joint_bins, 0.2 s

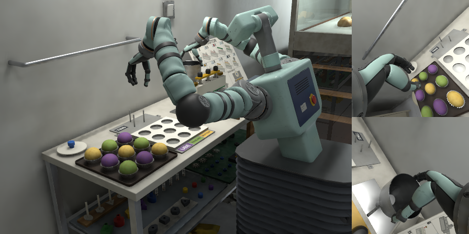R joints 109 59 -48 105 114 -113 88, 574 -97 209, 0 0 -100, 95 30 0, 81, tips 14 -18 100, 18 94 101, 4 93 104. L joints 150 122 -84 117 140 -120 72, 417 417 272, -1 1 -100, -100 -8 1, 34, tips 13 -16 104, 20 -63 105, 5 -63 105. Torso joints 93. Base. Camera -374 1251 592, 57 -74 -37, -80 -60 -4

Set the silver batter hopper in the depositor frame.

124 126 132 130 127 125 130 255 128 128 128 128 128 128 128 128 128 128 128 128 128 128 128 128 109 128 128 128 128 128 128 128 128 128 128 128 128 128
